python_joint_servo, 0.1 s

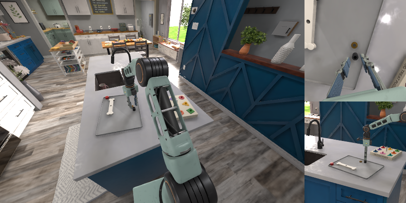R joints -5 47 8 72 -7 62 -13, 632 96 66, 0 0 -100, 45 -89 0, 40. Torso joints 404. Base. Head -16 41. Camera 2 112 629, 73 -20 -65, -27 -96 0
arm.servo_j([-0.079, 0.816, 0.139, 1.252, -0.120, 1.079, -0.235])
arm.gripper.move(0.040)
torso.move(0.404)
base.move(0.000, 0.000, 0.000)
head.move(-0.273, 0.711)

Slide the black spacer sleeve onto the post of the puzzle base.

arm.servo_j([-0.077, 0.818, 0.140, 1.250, -0.118, 1.080, -0.237])
